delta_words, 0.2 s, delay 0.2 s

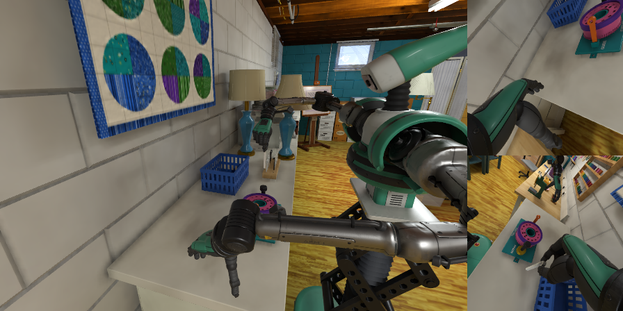R 143 300 935, 1 100 -1, -44 0 -90, 1, tips 15 35 124, 16 57 125, 6 45 63, -10 42 56, -22 42 51. L -36 411 371, -1 100 -1, 56 -1 -83, 96, tips 15 17 120, 21 -111 122, 4 -112 123, -12 -112 118, -28 -109 99. Base. Camera 548, 0 34 94, 100 1 0

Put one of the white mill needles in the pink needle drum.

R left 42 up 2 near 98 tipnear 1 ccw 38 close 1t502513496i502489496m500499501r500500500l501499501 L right 0 tipaway 0t500500500m501500500r500500500l500500500 B500500500
